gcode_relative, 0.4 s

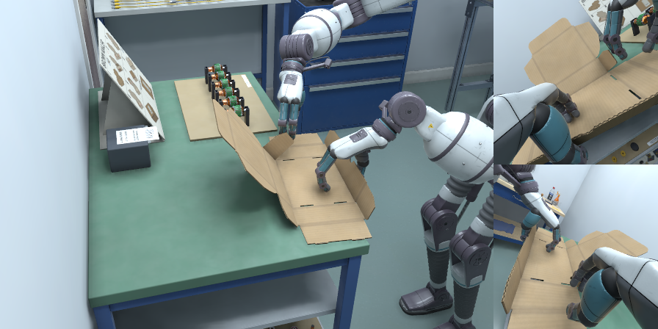R 652 -95 940, 10 21 -97, 52 82 24, 33, tips 21 32 153, 33 85 155, 9 85 154. L 593 131 898, 11 0 -99, -99 7 -11, 60, tips 21 -17 153, 34 -99 155, 9 -97 154. Base. Camera 1107 1102 1656, -22 -81 -55, -96 26 0

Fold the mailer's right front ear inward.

T1 G91 G1 X-62.7 Y-10.9 Z-1.2 A-4.0 B1.6 C-9.4 S43.0
T1 M100 (thumb) -0.1 -3.6 0.0
T1 M100 (index) 0.0 4.4 0.0
T1 M100 (middle) 0.0 4.7 0.0
T2 G91 G1 X0.0 Y0.0 Z0.0 A0.0 B0.0 C0.0 S63.1
T2 M100 (thumb) 1.1 -0.3 0.0
T2 M100 (middle) 0.0 -1.4 -0.1
